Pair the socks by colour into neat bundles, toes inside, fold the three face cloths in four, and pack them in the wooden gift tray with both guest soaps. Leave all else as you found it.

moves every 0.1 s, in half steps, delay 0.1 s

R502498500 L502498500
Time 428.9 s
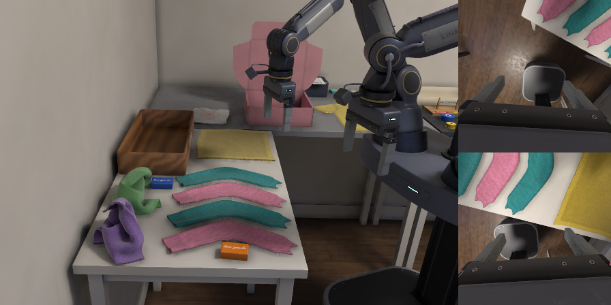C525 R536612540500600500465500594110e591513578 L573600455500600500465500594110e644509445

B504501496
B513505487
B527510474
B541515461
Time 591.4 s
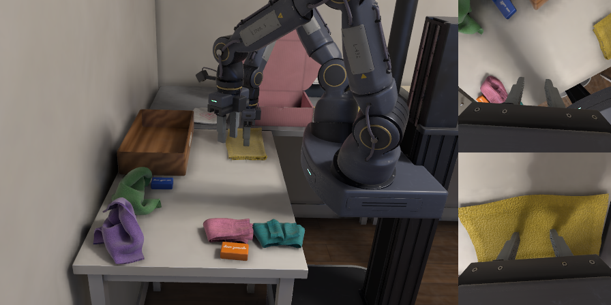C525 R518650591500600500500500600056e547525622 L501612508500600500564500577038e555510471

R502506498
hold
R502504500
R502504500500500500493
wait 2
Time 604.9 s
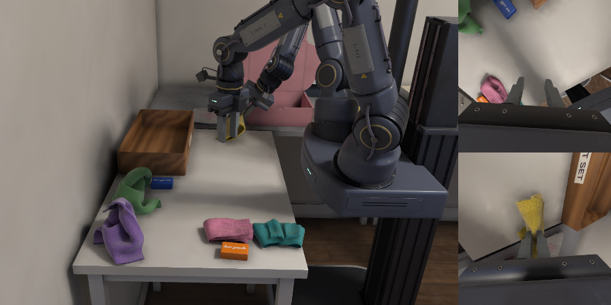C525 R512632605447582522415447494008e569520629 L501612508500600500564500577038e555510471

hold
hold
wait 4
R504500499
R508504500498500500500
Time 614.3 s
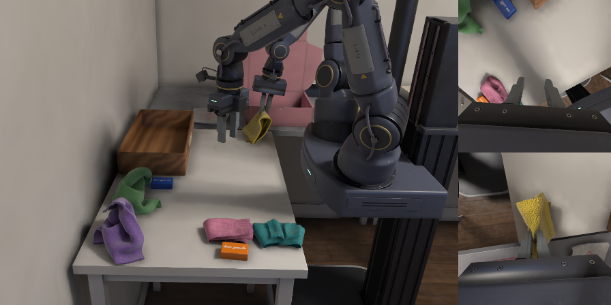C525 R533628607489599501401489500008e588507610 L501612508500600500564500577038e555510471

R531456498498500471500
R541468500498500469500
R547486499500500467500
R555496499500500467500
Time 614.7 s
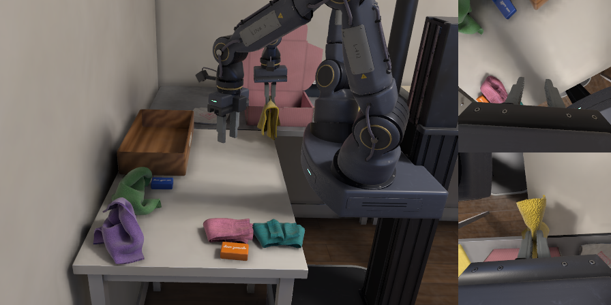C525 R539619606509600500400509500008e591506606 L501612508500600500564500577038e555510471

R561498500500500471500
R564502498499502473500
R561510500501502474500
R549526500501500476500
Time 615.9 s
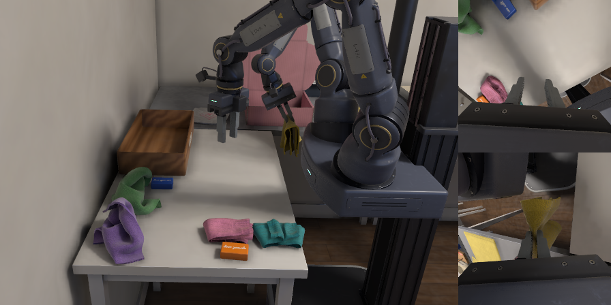C525 R558637606548588500412548500008e568522631 L500612508500600500564500577038e555510471

R492514498
R496506499500500498500
hold
hold
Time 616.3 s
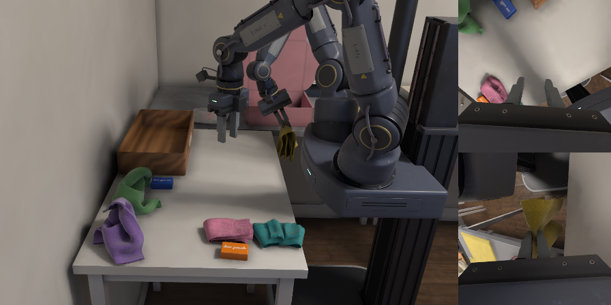C525 R555641606550587500413550500008e562526634 L501612508500600500564500577038e555510471

hold
hold
hold
hold
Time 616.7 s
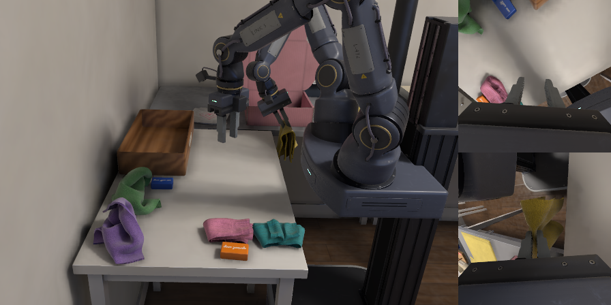C525 R555641606550587500413550500008e562527634 L501612508500600500564500577038e555510471

hold
hold
hold
hold
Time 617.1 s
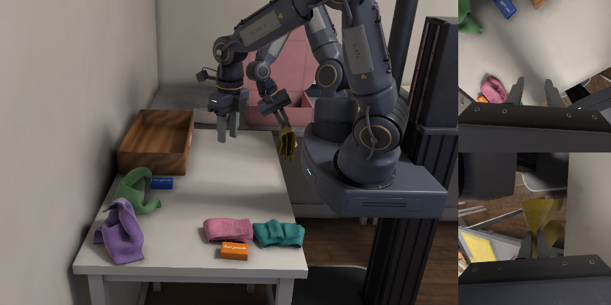C525 R555641606550587500413550500008e562527634 L501612508500600500564500577038e555510471

hold
hold
hold
hold
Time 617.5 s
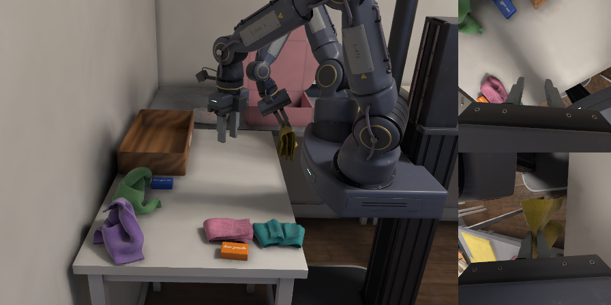C525 R555641606550587500413550500008e562527634 L501612508500600500564500577038e555510471

hold
hold
hold
hold
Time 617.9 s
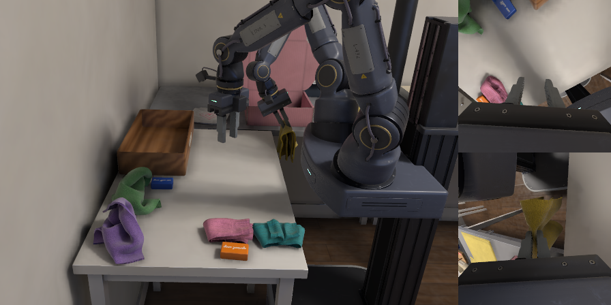C525 R555641606550587500413550500008e562527634 L501612508500600500564500577038e555510471

R498498500
R494500499500500498500
R486502499501500496500
R480504498499500494500
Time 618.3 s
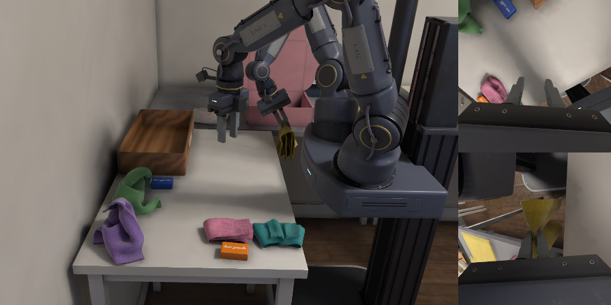C525 R555641606550586500414550500008e561527635 L501612508500600500564500577038e555510471

R474506499500500492500
R472506498500500492500
R469506500501498494500
R469506500501498494500
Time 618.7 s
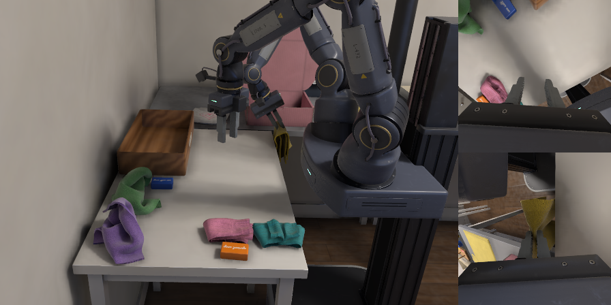C525 R549642606554584500416554500008e555532636 L501612508500600500564500577038e555510471

R470504498501500494500
R470504498499500494500
R467502500
R469502500501500496500
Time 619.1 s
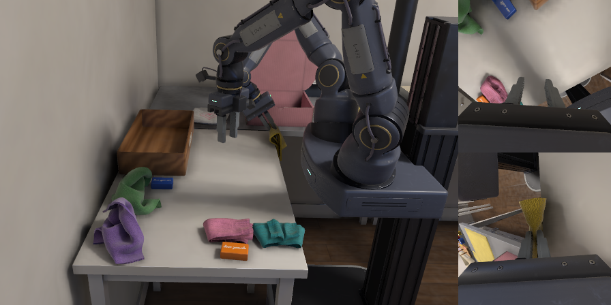C525 R542644606558582500418558500008e549536637 L501612508500600500564501577038e555510471

R468502498501500496500
R468504498501500494500
R467502500
R467502500499500496500e481524504
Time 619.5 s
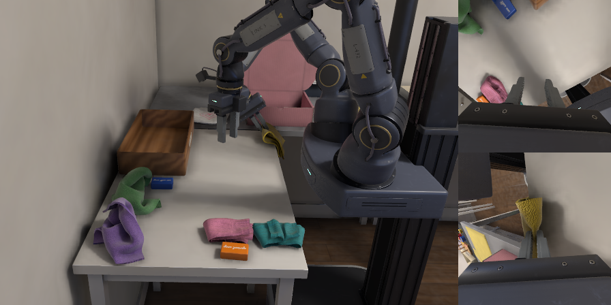C525 R535645606560580501420560500008e544540637 L501612508500600500564501577038e555510470

R467500500
R467502500
R468500498
R468500498
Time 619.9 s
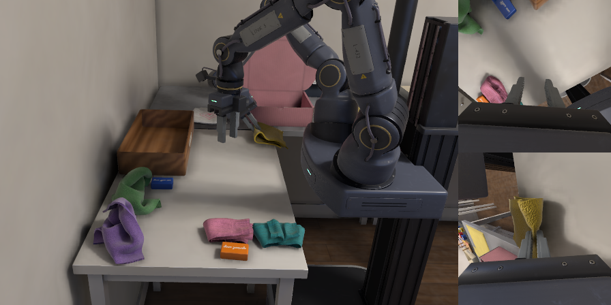C525 R528645606561579500421561499008e540545637 L501612508500600500564501577038e555510470

R467500500
R467500500
R467500500
R466500497
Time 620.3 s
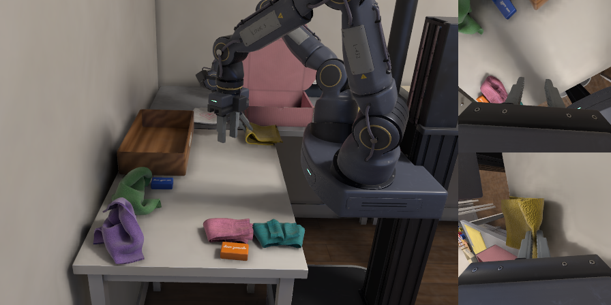C525 R521645606562579500421562499008e536547635 L501612508500600500564500577038e555510470

R470500498
R476498499
R484498499
R490498498
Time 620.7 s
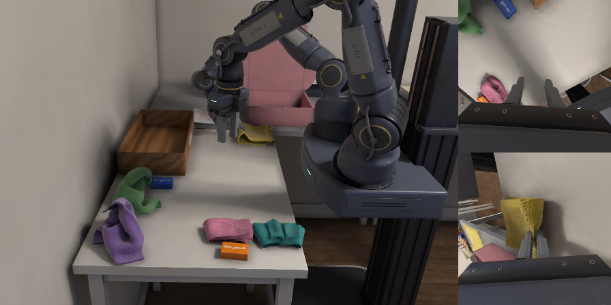C525 R514646606561579500421561499008e533550634 L501612508500600500564500577038e555510470

R496498499
hold
hold
hold
R502494498502500502500
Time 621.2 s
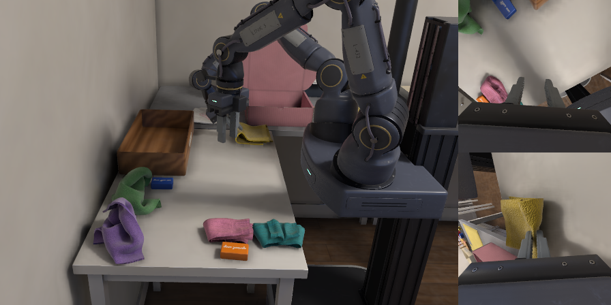C525 R513646606561579500421561499008e532551633 L501612508500600500564500577038e555510470

R504486499501500504500
R506474499500500510500
R511464498501502516500
R513454496502504523500
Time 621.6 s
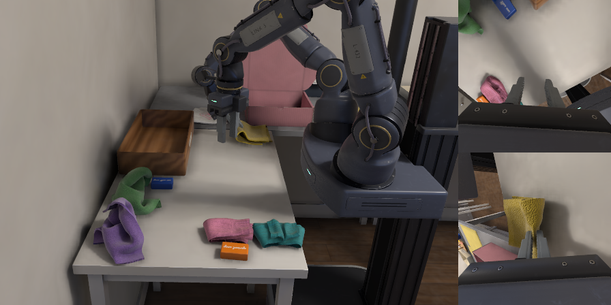C525 R513642606557582500418557500008e535547633 L500612508500600500564500577038e555510470

R515450495503504525500
R517448495503506527500e572434498
R522450494503508527500e577436493
R526450495504512529500e583432484
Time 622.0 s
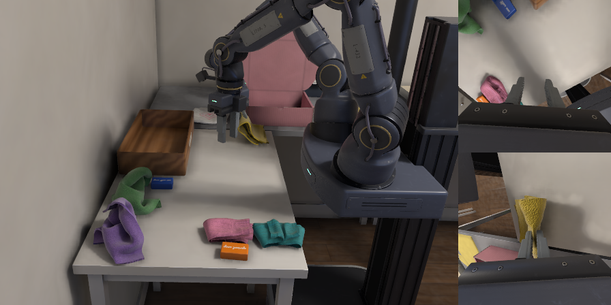C525 R516632605541591500409541504008e547534633 L501612508500600500564500577038e555510470

R526452493505514527500e587432473
R528456491505518527500e587436462
R533458490505520527500
R537462489505524526500
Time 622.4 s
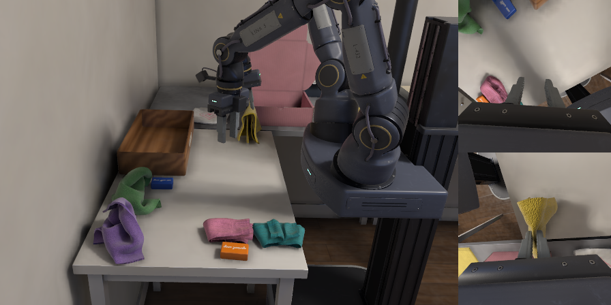C525 R522623604522598500404522515008e565520628 L501612508500600500564500577038e555510471

R539470489504526523500
R539478487502530521500
R537482489503530517500
R535488491502528513500
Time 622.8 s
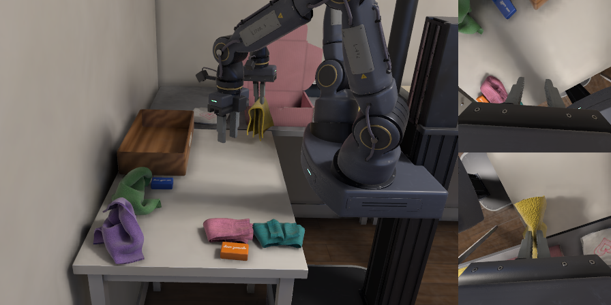C525 R530617602506600500406506534008e583509615 L501612508500600500564500577038e555510471

R530492492500526508500
R522496492501520506500
R513498495501514504500
R507498497
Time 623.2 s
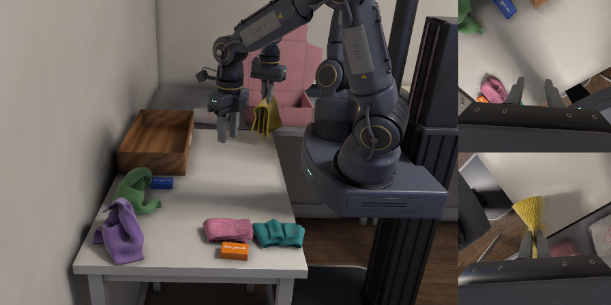C525 R535616600500600500412500548008e593506605 L501612508500600500564500577038e555510471

hold
hold
hold
R502498498500502500500
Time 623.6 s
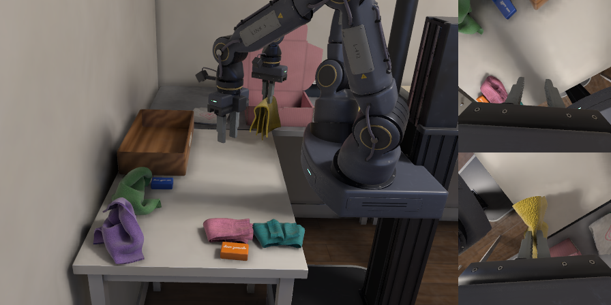C525 R535616600500600501413500550008e594505603 L500612508500600500564500577038e555510471

hold
R502498500
hold
hold
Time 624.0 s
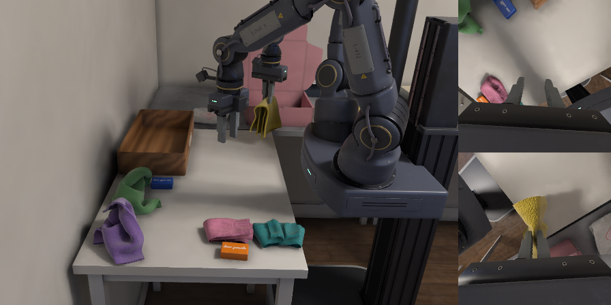C525 R535616600500600500413500550008e594505603 L501612508500600500564500577038e555510471

hold
hold
hold
hold
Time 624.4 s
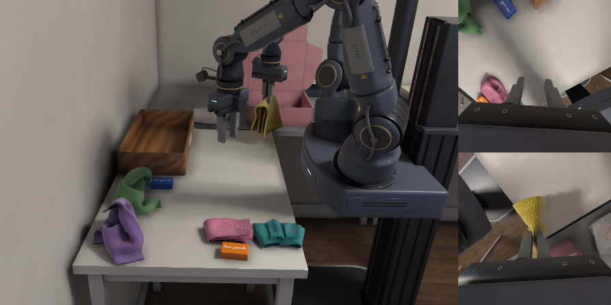C525 R535616600500600500413500550008e594505603 L501612508500600500564500577038e555510471

hold
hold
hold
hold
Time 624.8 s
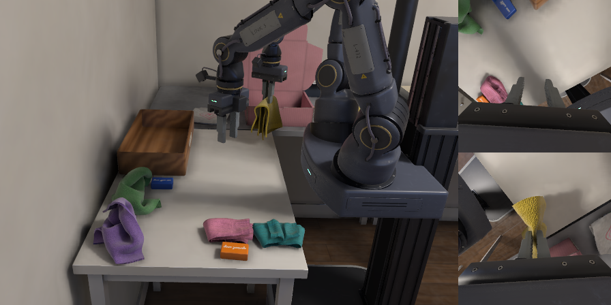C525 R535616600500600500413500550008e594505603 L501612508500600500564500577038e555510471

hold
hold
hold
hold
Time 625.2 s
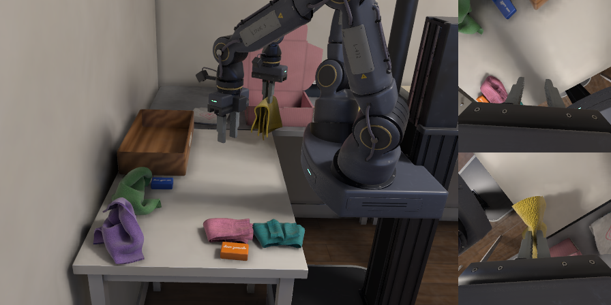C525 R535616600500600500413500550008e594505603 L501612508500600500564500577038e555510471

hold
hold
hold
hold
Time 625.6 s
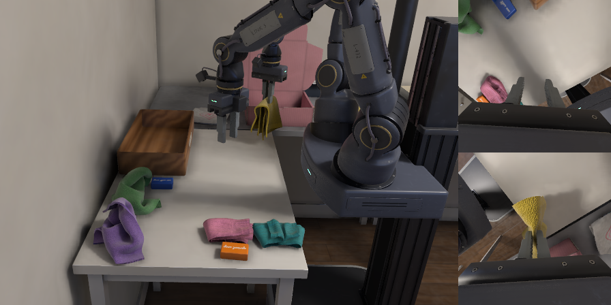C525 R535616600500600500413500550008e594505603 L501612508500600500564500577038e555510471

R502498498500504500500
R504498501500510500500
R504498503500518500500
R505498503500526500500
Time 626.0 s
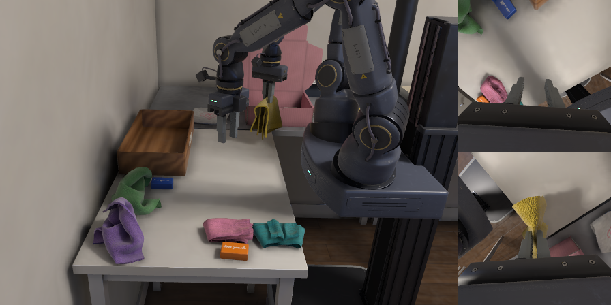C525 R535616601500600500416500554008e594505603 L501612508500600500564500577038e555510471

R505498503500532500500
R507496504502536500500
R507496504502538500500
R507496504500540500500
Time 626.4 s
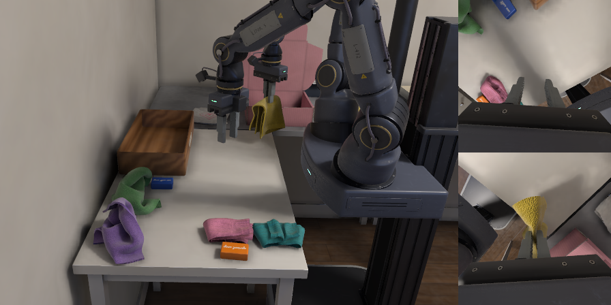C525 R536615601501600501430500572008e595505602 L501612508500600500564500577038e555510471

R509498504500540500500
R509498506500540498500
R511498504500538498500
R509498504500538498500
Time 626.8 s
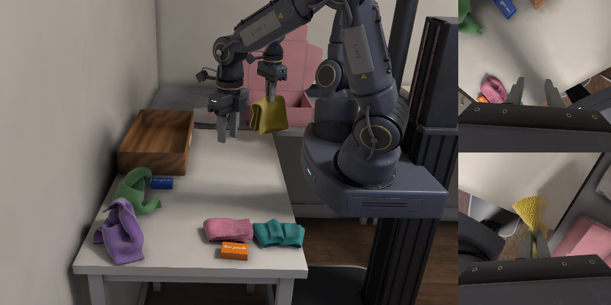C525 R538615602502600500453500588008e596505600 L501612508500600500564500577038e555510471

R511498504502540498500
R511498504502540498500e501496484
R514498503500538498500
R514498503500540498500
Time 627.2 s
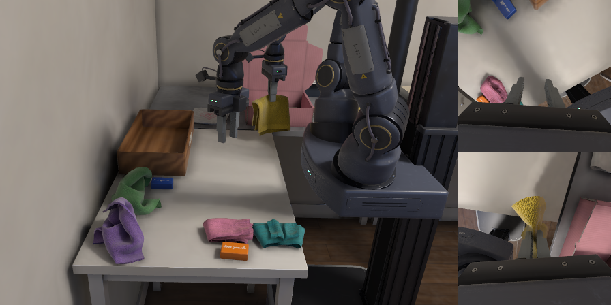C525 R540615603503600501479500598008e596504598 L501612508500600500564500577038e555510471

R514498503500540498500
R514498503500540498500
R514500503500540498500
R514500503500538498500
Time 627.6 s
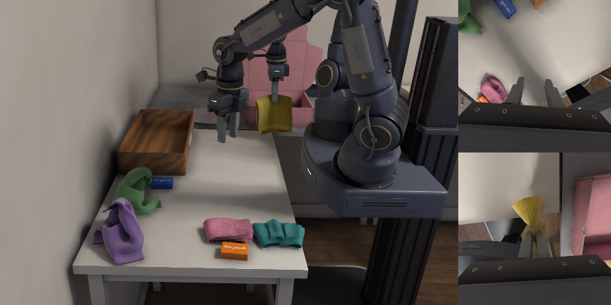C525 R542615604505600500507500600008e597504596 L501612508500600500564500577038e555510471

R516498503502538498500
R516498501503540496500
R516500501503538496500
R518500502503538496500
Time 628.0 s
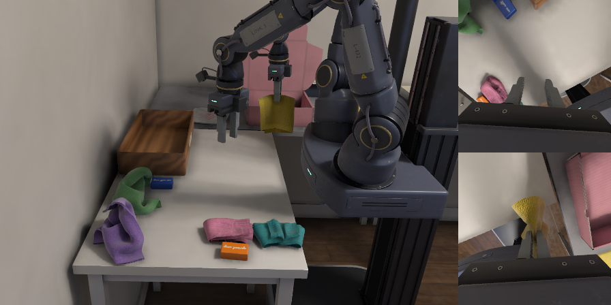C525 R545615605507600500534498594008e597503593 L501612508500600500564500577038e555510471

R520500502502538498500
R522500502503540496500e500498471
R520502502503540496500e497498475
R520502502505538495500e496498479
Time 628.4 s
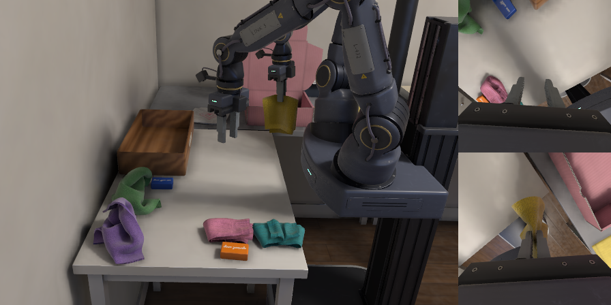C525 R548616605509600499558495581007e598503589 L501612508500600500564500577038e555510471

R520502502505538495500e495498483
R522502502505538495500e495498483
R522502502505538495500e493498484
R520504500505538495500
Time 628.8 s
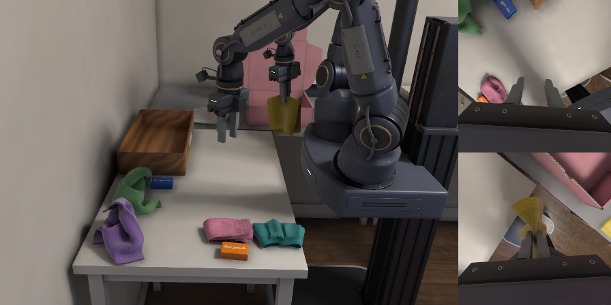C525 R552616606512599500578490562007e597503585 L500612508500600500564500577038e555510471

R518504500505538493500
R518504502505538493500
R518506502506538491500
R516508499506538489500
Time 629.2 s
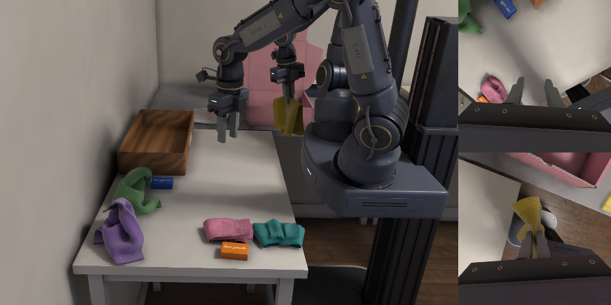C525 R556617606517599500591484539007e594502583 L501612508500600500564500577038e555510471

R515514499507536487500
R513522498507534485500
R512528500507528485500
R513528498507522487500
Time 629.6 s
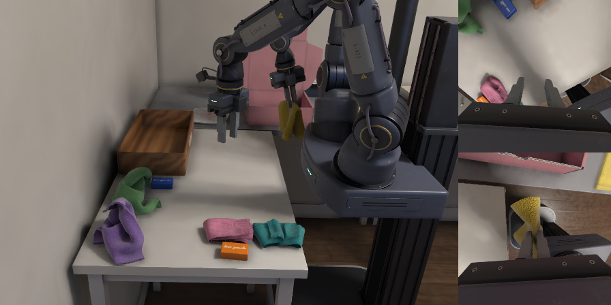C525 R558621606527596499595473515007e589503589 L501612508500600500564500577038e555510471

R511526498505518487500e503544658
R506530499504516489500e507578699
R499540504506512489500e483600688
R500548502505510485500e450596639
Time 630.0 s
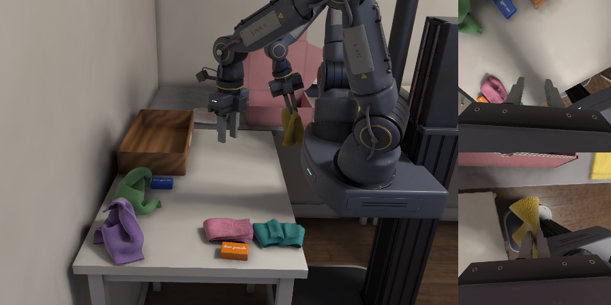C525 R560628606535594499594465503007e588511619 L501612508500600500564500577038e555510471

R500550498503506484500
R501548496503502486500
R500540498502500488500
R500526498
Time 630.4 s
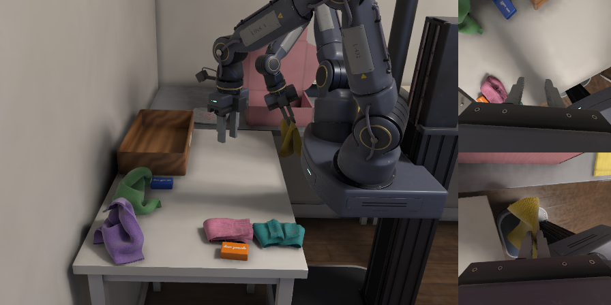C525 R559638606545589500589455499007e577529642 L501612508500600500564500577038e555510471

R500512498499500496500
hold
R502500498500500500500
R502498498
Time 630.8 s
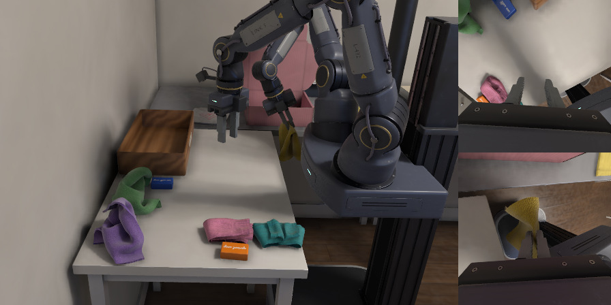C525 R559641606547588499588453500007e572535646 L501612508500600500564501577038e555510471

hold
R498498500500500498500
R494500499
R488504500501500496500
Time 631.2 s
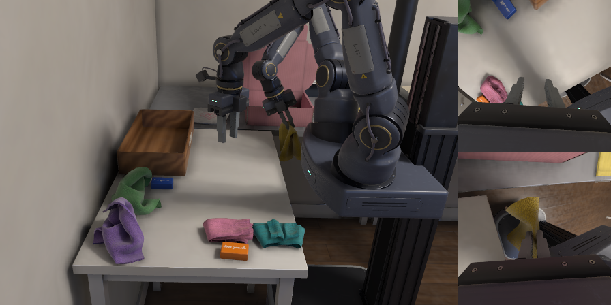C525 R559641606547588500588453500007e571535646 L501612508500600500564500577038e555510471

R480510498501500494500
R470512498502498492500e458542518
R464512499500498490500
R459510500500500490500
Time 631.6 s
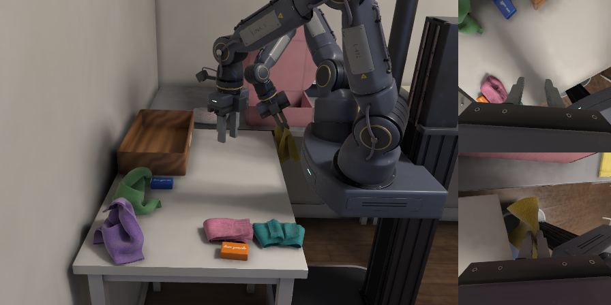C525 R554643606551586501586449500007e565540648 L500612508500600500564500577038e555510471

R457508500502500492500
R456506497502500492500
R458506498501500494500e461534500
R455504499499500494500
